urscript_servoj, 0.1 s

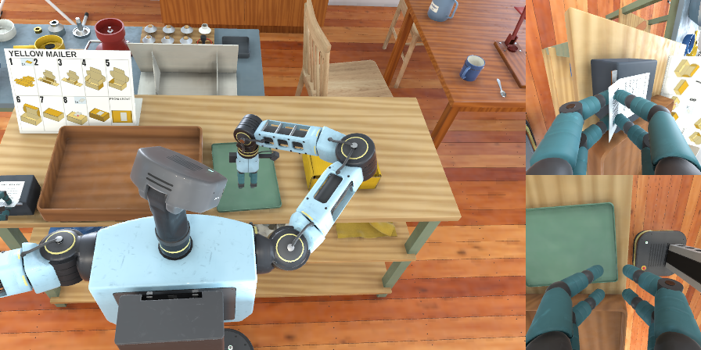R joints 116 46 -120 114 -77 74 61, 430 -174 166, 0 0 -100, -100 0 0, 23, tips 18 -20 131, 19 19 131, -19 20 131, -19 -20 131. L joints 79 110 -106 103 -82 24 -15, 414 566 87, 64 0 -76, 76 0 64, 0, tips 19 9 130, 19 -5 130, -19 -4 130, -19 9 131. Torso joints 699. Base. Camera -391 -86 1275, 60 -10 -79, -8 -99 7
servoj([2.0305, 0.8113, -2.0931, 1.9901, -1.3510, 1.2896, 1.0692]) # right
rq_move(202) # right
set_thumb([0.018, -0.020, 0.131]) # right
set_index([0.019, 0.019, 0.131]) # right
set_middle([-0.019, 0.020, 0.131]) # right
set_ring([-0.019, -0.020, 0.131]) # right
servoj([1.3871, 1.9188, -1.8520, 1.7969, -1.4286, 0.4210, -0.2568]) # left
rq_move(255) # left
set_thumb([0.019, 0.009, 0.130]) # left
set_index([0.019, -0.005, 0.130]) # left
set_middle([-0.019, -0.004, 0.130]) # left
set_ring([-0.019, 0.009, 0.131]) # left
set_torso([0.699])
set_base([0.000, 0.000, 0.0000])

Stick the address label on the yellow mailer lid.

servoj([2.0316, 0.8117, -2.0930, 1.9923, -1.3513, 1.2898, 1.0710]) # right
set_index([0.019, 0.020, 0.131]) # right
servoj([1.3887, 1.9279, -1.8418, 1.8040, -1.4275, 0.4343, -0.2581]) # left
rq_move(254) # left
set_thumb([0.019, -0.017, 0.113]) # left
set_index([0.019, 0.029, 0.101]) # left
set_middle([-0.019, 0.032, 0.100]) # left
set_ring([-0.019, -0.029, 0.101]) # left
set_base([0.000, 0.000, 0.0002])
